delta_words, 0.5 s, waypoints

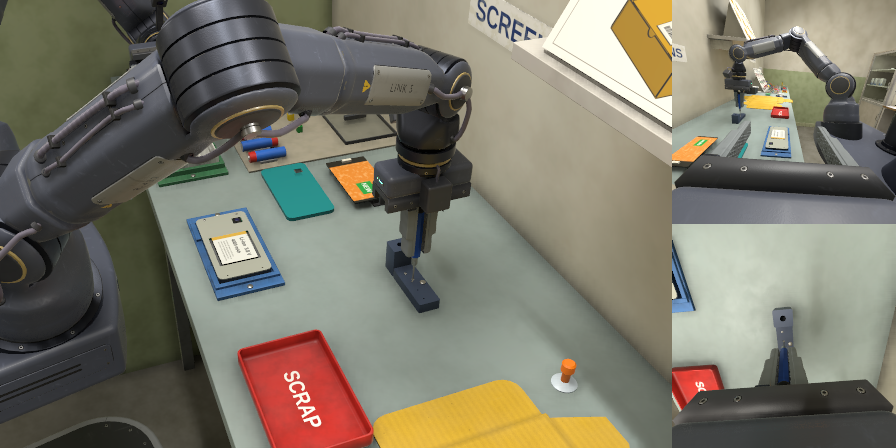R 109 563 757, 0 100 0, 93 0 37, 12. L -236 477 1053, 37 0 -93, -93 0 -37, 94. Base. Camera 640, 1 58 82, 100 -1 0

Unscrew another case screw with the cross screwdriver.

R left 2 down 1 near 1 close 12 L right 0 B500500500
